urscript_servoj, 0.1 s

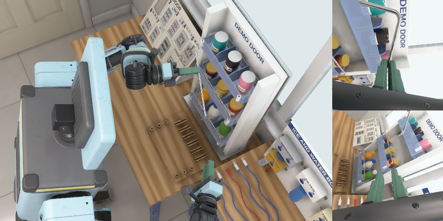R joints 89 59 -47 111 119 -49 -94, 502 -154 494, 31 91 -28, 46 11 88, 17. L joints 96 31 -44 133 14 -101 125, 517 158 590, 100 -2 -4, 3 -33 94, 5. Torso joints 461. Base. Camera 253 -499 1712, 11 42 -90, 98 -18 4
servoj([1.5590, 1.0223, -0.8176, 1.9303, 2.0718, -0.8623, -1.6389]) # right
rq_move(216) # right
servoj([1.6761, 0.5386, -0.7755, 2.3169, 0.2384, -1.7685, 2.1734]) # left
rq_move(244) # left
set_torso([0.461])
set_base([0.000, 0.000, 0.0000])

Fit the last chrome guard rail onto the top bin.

servoj([1.5584, 1.0225, -0.8171, 1.9302, 2.0724, -0.8623, -1.6398]) # right
servoj([1.6976, 0.4967, -0.7660, 2.2429, 0.1312, -1.8071, 2.2389]) # left
rq_move(255) # left
set_base([0.000, 0.000, 0.0001])
